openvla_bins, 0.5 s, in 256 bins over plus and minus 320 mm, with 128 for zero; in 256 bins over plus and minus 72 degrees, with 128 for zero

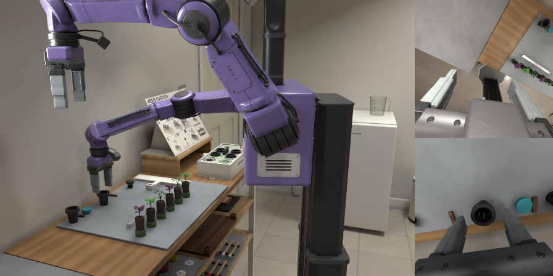R -398 183 1465, 2 97 24, -38 23 -90, 64. L -324 -92 917, 1 97 24, 7 -24 97, 94. Base. Camera 613, -1 -97 -24

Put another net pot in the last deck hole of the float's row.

128 133 129 128 128 128 173 128 128 128 128 128 128 255 128 128 128
